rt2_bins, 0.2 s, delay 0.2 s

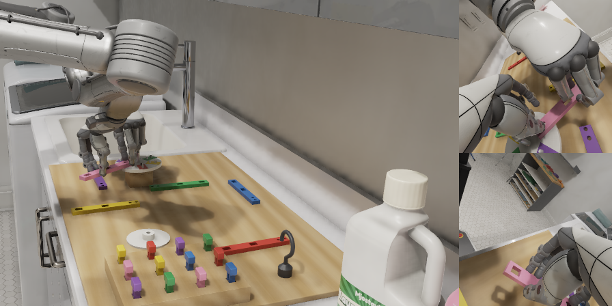R 423 -24 85, 9 7 -99, -40 92 3, 17, tips 15 28 135, 26 61 135, 7 62 135, -11 47 60. L 509 14 97, 4 -2 -100, -26 97 -3, 12, tips 18 -46 135, 25 -93 135, 7 -55 136, -10 -43 71. Base. Camera 146 -1330 541, 42 86 -30, 90 -42 4

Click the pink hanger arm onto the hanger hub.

0 128 128 128 128 128 128 249 128 128 128 128 128 128 128 128 128 128 128 128 128 128 125 128 128 128 238 128 128 128 128 131 128 128 128 128 128 128 128 128 128 128
